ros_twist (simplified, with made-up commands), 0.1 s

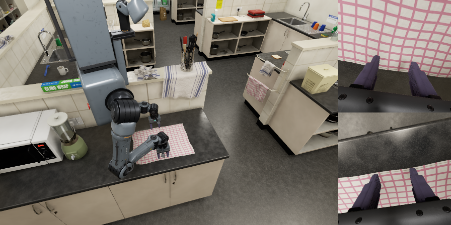R 256 -124 975, 0 0 -100, -97 22 0, 56. L 323 169 975, 0 0 -100, -97 23 0, 57. Base. Camera -54 -835 2139, 33 65 -68, 89 -46 0

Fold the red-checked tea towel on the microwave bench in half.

right_twist: {linear: {x: 0.083, y: 0.048, z: -0.112}, angular: {x: 0.00, y: 0.02, z: 0.03}}
right_gripper: {position: 0.056}
left_twist: {linear: {x: 0.081, y: 0.075, z: -0.111}, angular: {x: 0.00, y: 0.00, z: 0.00}}
left_gripper: {position: 0.057}
cmd_vel: {linear: {x: 0.000, y: 0.000}, angular: {z: 0.00}}
